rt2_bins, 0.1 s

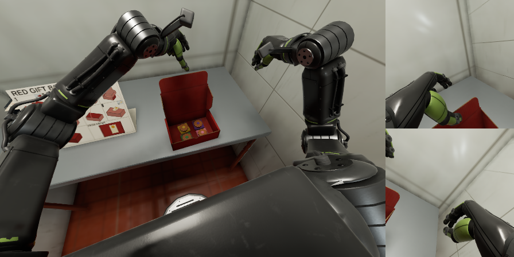R 447 -404 1149, 40 -11 -91, 88 -24 42, 3, tips 15 38 125, 24 56 126, 6 55 126, -10 40 66, -21 39 59. L 546 -160 1170, 19 -50 -85, -91 24 -34, 71, tips 15 -4 125, 24 -90 126, 6 -90 125, -10 -40 66, -21 -39 60. Base. Head -19 55. Camera 90 -28 1403, 54 -19 -82, -33 -94 0

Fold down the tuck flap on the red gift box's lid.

0 128 128 128 128 128 128 248 128 128 128 128 128 128 128 128 128 128 128 128 128 128 128 128 128 128 128 128 128 67 128 128 128 128 128 128 128 128 128 128 128 128 128 128 128 125 112 136 128 128
